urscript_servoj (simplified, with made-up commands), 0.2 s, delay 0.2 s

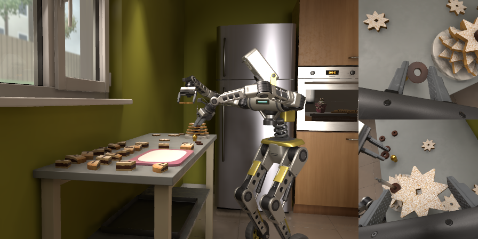R joints 114 86 -86 95 -65 80 -26, 447 -399 1069, 51 44 -74, 65 -76 0, 100. L joints 105 3 -111 71 -54 36 -21, 522 -158 925, 17 -65 -74, -97 -26 0, 34. Torso joints 317. Base. Camera 1834 1616 1072, -55 -83 -5, -83 55 1
right: servoj([1.9929, 1.4942, -1.5031, 1.6611, -1.1423, 1.4034, -0.4587])
right: rq_move(24)
left: servoj([1.8323, 0.0487, -1.9441, 1.2353, -0.9394, 0.6238, -0.3728])
left: rq_move(175)
set_torso([0.317])
set_base([0.000, 0.000, 0.0000])

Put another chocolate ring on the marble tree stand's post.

right: servoj([1.9926, 1.4929, -1.4989, 1.6869, -1.1470, 1.3955, -0.4321])
right: rq_move(30)
left: servoj([1.8325, 0.0496, -1.9442, 1.2364, -0.9395, 0.6234, -0.3727])
left: rq_move(181)
